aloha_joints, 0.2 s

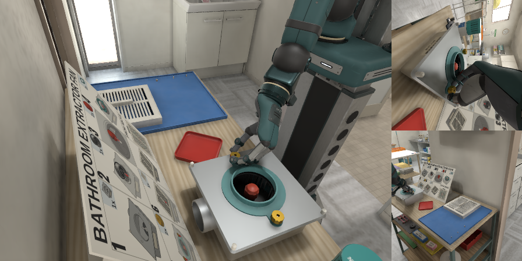R joints -28 35 122 -26 -54, 554 243 102, 55 -26 -79, 37 93 -4, 17, tips 14 29 124, 21 63 126, 4 61 125. Torso joints 713. Base. Camera 837 544 496, -38 -67 -64, -89 45 5
[-0.489, 0.608, 2.137, -0.455, -0.935, 0.18, 0.014, 0.029, 0.124, 0.021, 0.063, 0.126, 0.004, 0.061, 0.125, 0.713, 0.000, 0.000, 0.000]

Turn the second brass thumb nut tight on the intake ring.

[-0.470, 0.601, 2.073, -0.294, -0.652, 0.00, 0.016, 0.041, 0.121, 0.021, 0.058, 0.124, 0.004, 0.060, 0.124, 0.713, 0.000, 0.000, 0.000]
